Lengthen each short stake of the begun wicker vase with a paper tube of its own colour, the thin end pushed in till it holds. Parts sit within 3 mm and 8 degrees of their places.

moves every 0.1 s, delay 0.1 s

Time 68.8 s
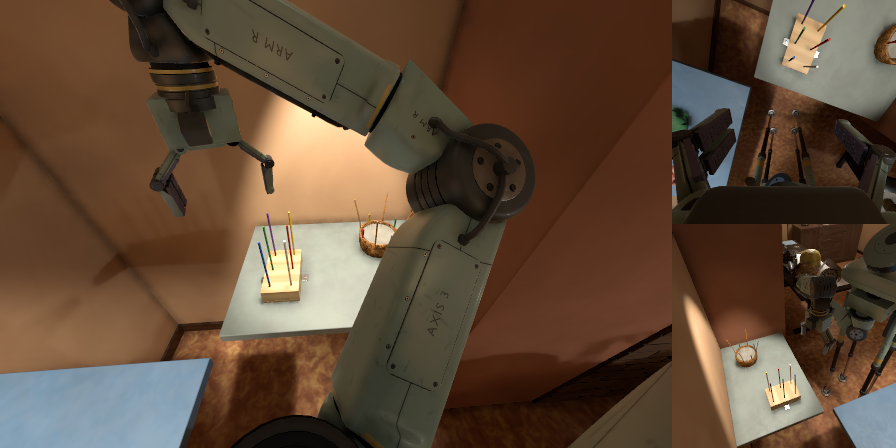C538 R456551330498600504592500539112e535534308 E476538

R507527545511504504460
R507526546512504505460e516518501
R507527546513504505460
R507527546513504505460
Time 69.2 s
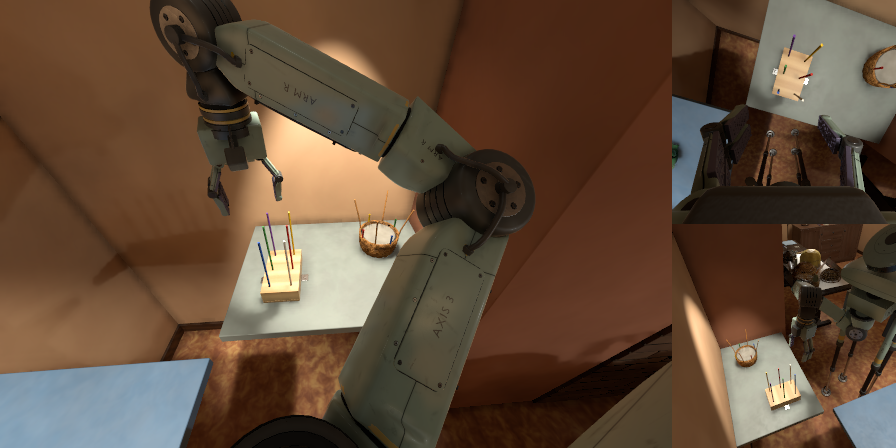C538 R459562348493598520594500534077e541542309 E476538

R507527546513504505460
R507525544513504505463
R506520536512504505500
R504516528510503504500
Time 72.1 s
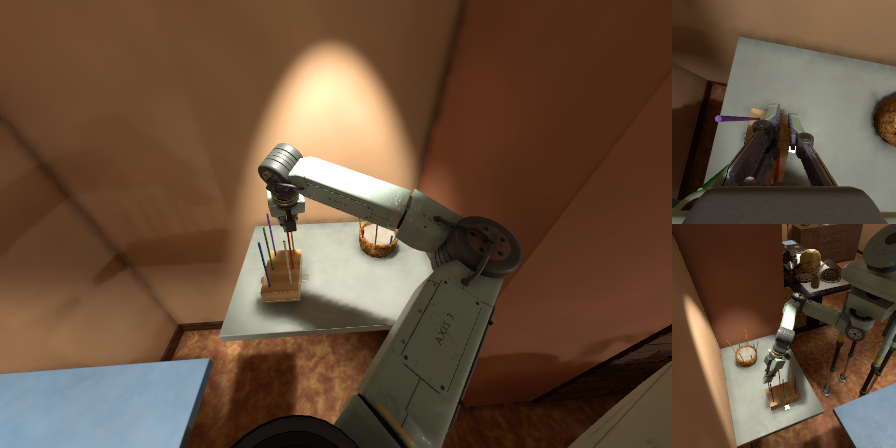C538 R464603381487589543596501527005e550566312 E476538

hold
hold
hold
hold
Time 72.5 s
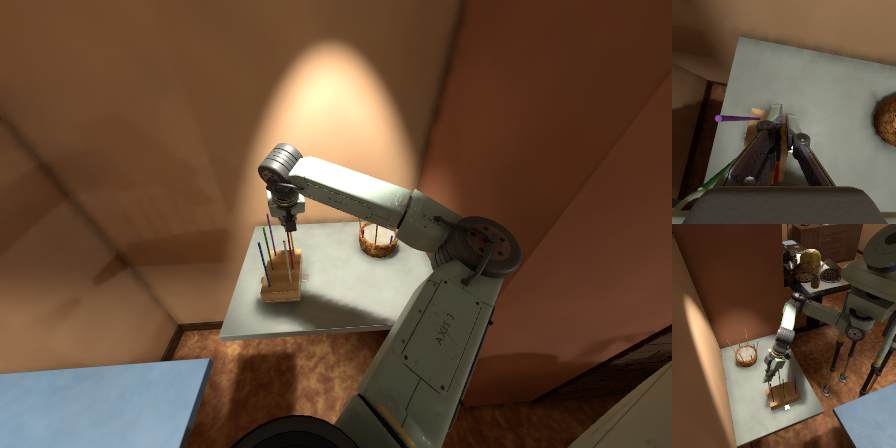C538 R464603381487589543596501527004e550566312 E476538

hold
hold
R500490500
R500479500
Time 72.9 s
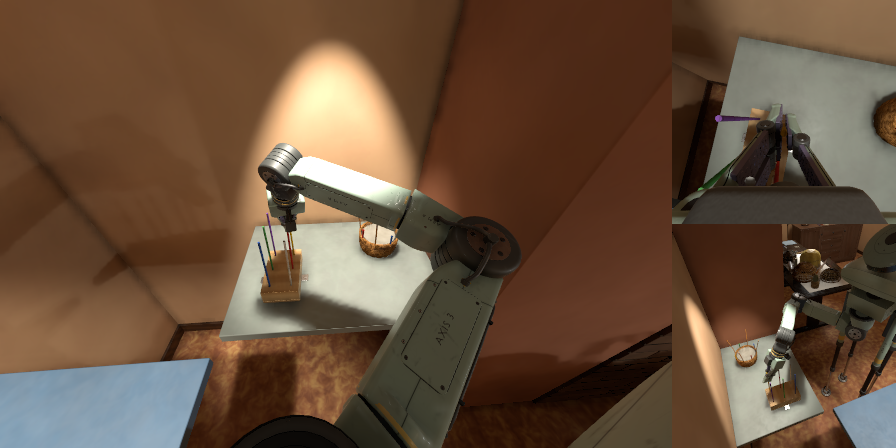C538 R464602381487589543596501527003e550565312 E476538

R500467500
R501461500
R503453502
R506451505500501500500
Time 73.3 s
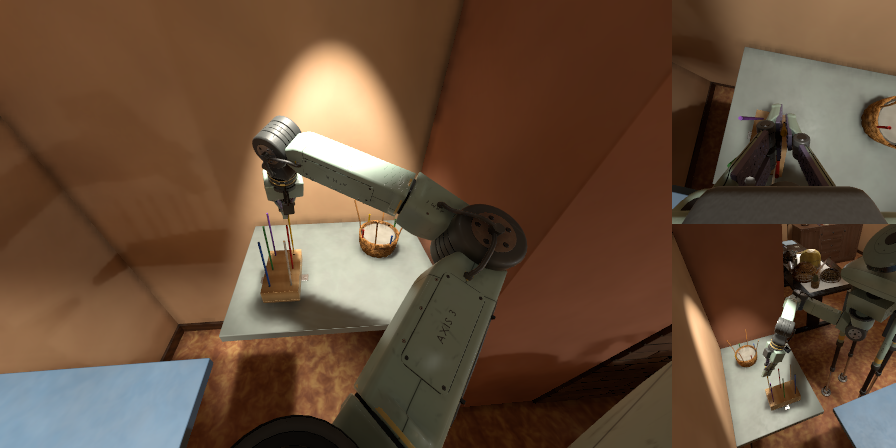C538 R464589381487589543596501527003e549560312 E476538

R516458513500504500500
R526468520500507500500
R535476527500509500500
R539478530501510500500
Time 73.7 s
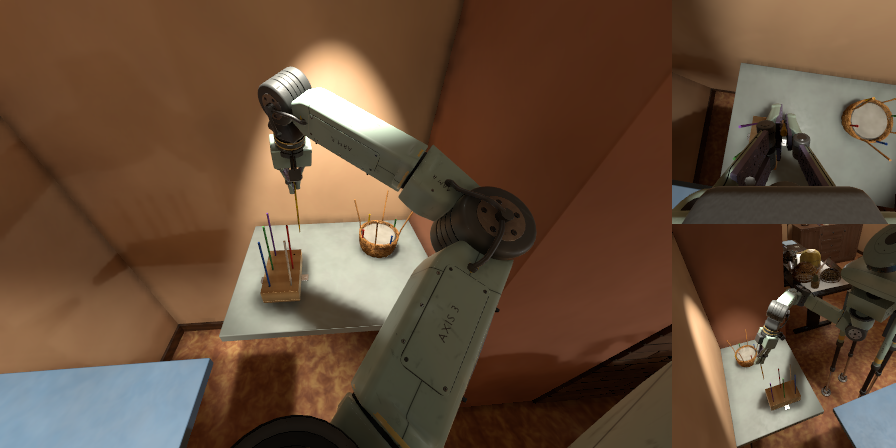C538 R472573387489589543598502521003e546552310 E476538

R541479531501510500500
R540479530501510500500
R540479531501510499500
R541479531501511499500
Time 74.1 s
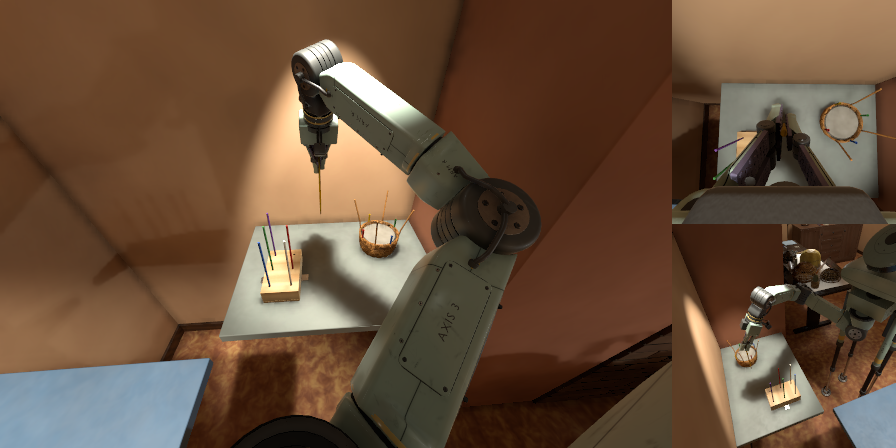C538 R490563401496589545600502505003e544547310 E476538

R542479531501512500500
R541481528501513500500
R544484525501512499500
R548489520501510499500
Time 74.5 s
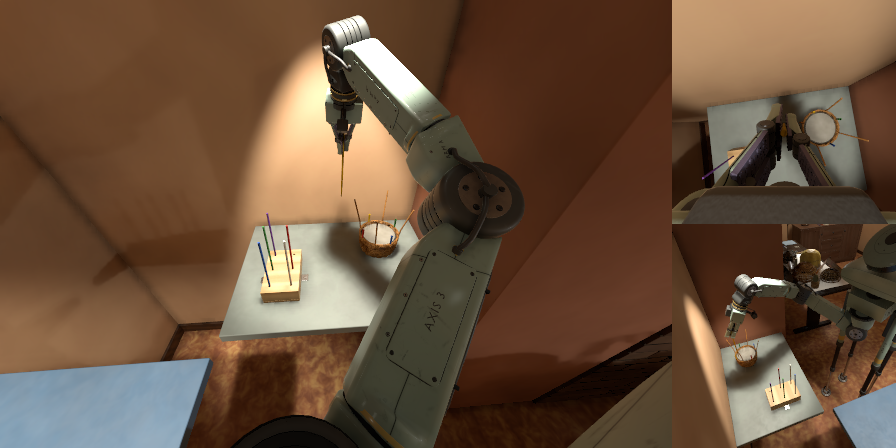C538 R508555412503589545599502489003e538543312 E476538

R552499514501509499500
R550510508501509499500
R536526505500506499500
R520537502500503500500
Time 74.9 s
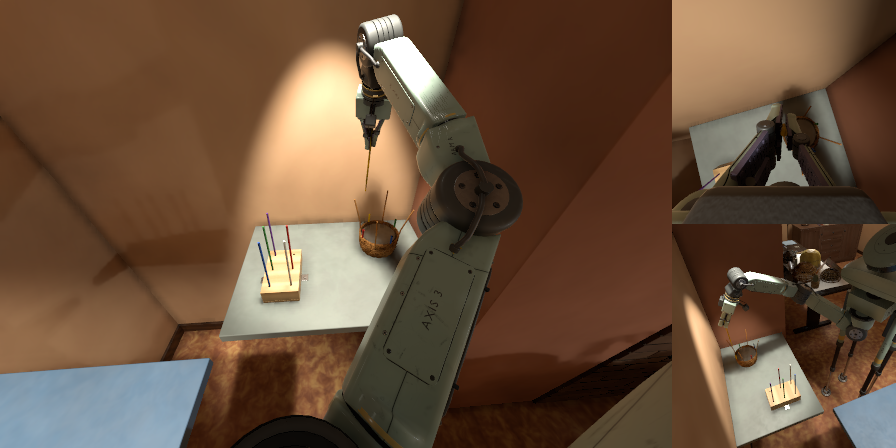C538 R526556416509589545597502478003e539544312 E476538

R507537501e519522496
R502528500e514518497
R500515500
hold
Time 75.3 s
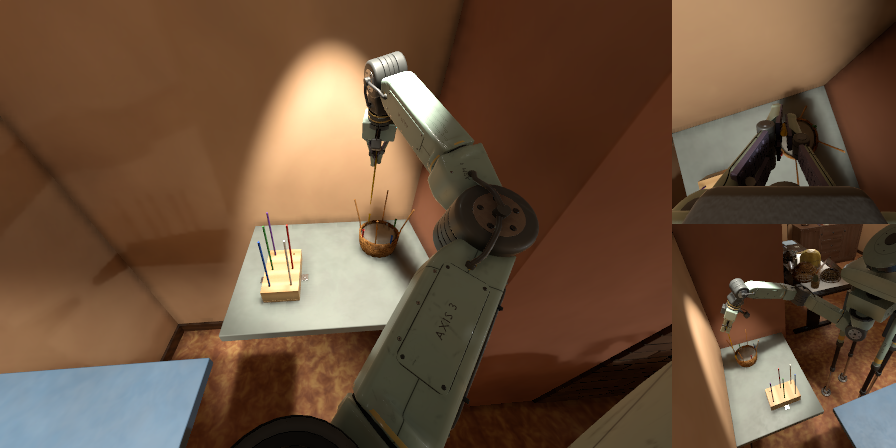C538 R529569417509589545597502477003e546551310 E476538

hold
hold
R500500500
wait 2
R501508500
R501515500
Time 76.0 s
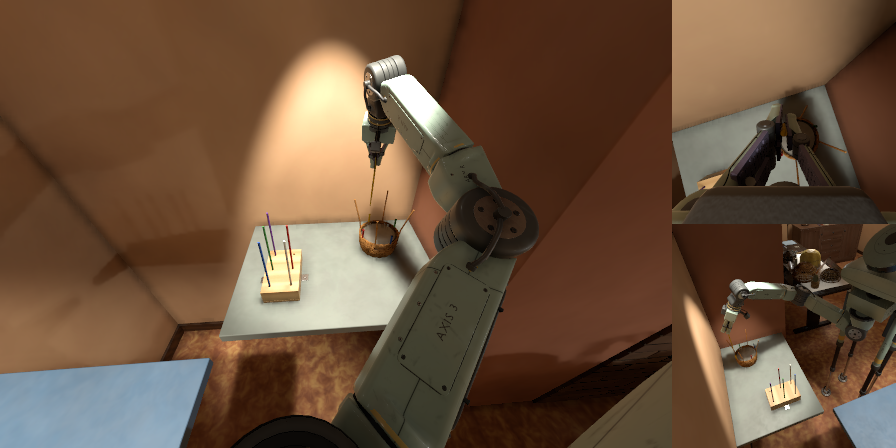C538 R529570417509589545597502477003e547552310 E476538

R502520500
R501519500
R500516499
R500512499
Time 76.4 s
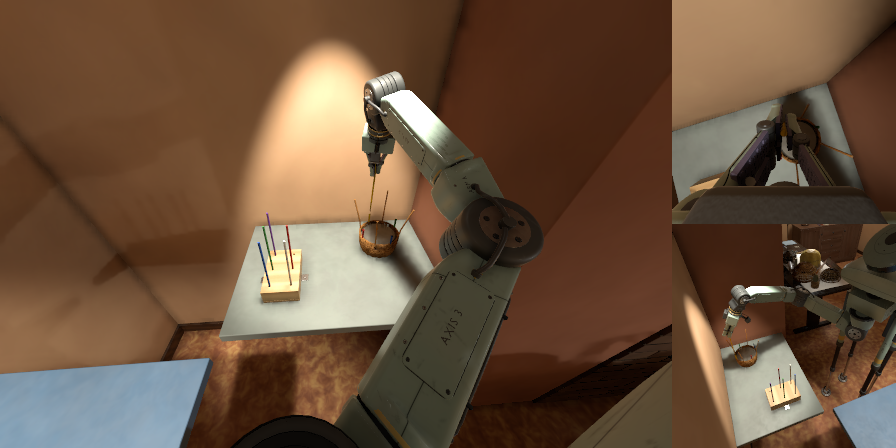C538 R529578417509589545597502477003e550555309 E476538

R500510500
R500510500
R500509500
R500508500
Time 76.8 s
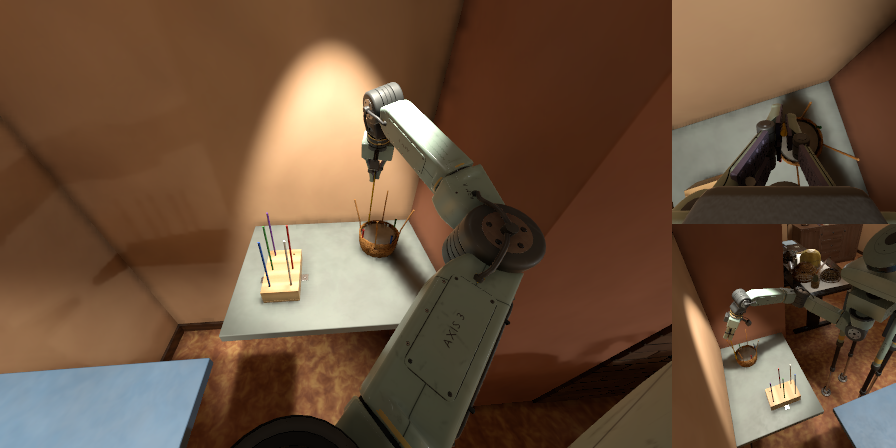C538 R529582417509589545597502477003e552558308 E476538

R500506500
R500506500
hold
hold
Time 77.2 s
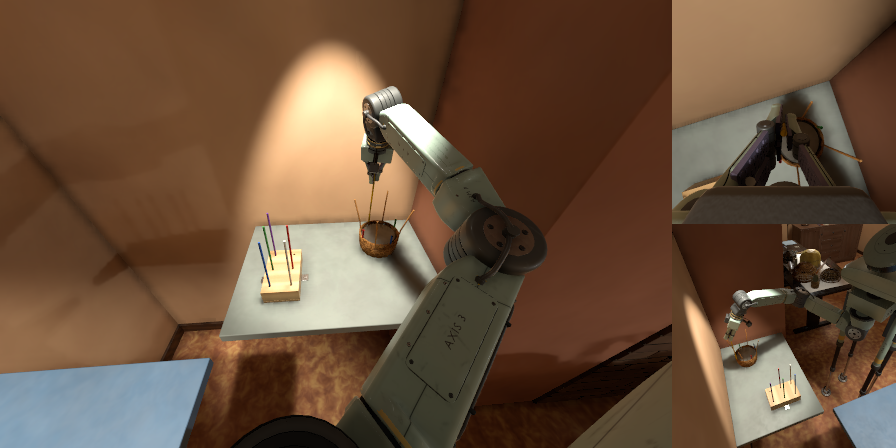C538 R529583417509589545597502477003e552559309 E476538

R501502501
R501499501
hold
hold
hold
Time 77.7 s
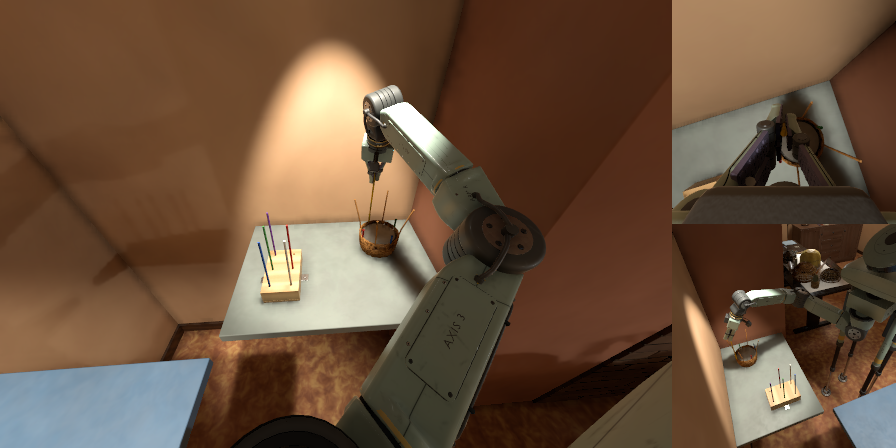C538 R529583417509589545597502477003e552558309 E476538

R501499500500500499520
hold
hold
hold
R499500500
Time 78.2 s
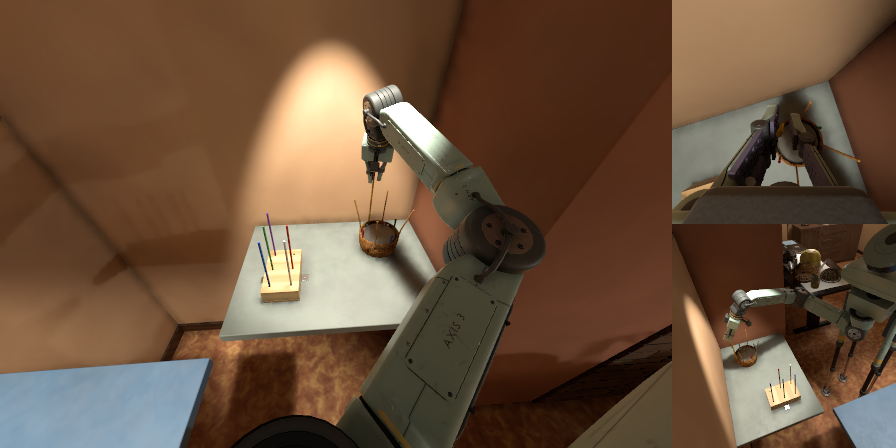C538 R530583417509589545597501477018e552558309 E476538

hold
hold
hold
R500490500
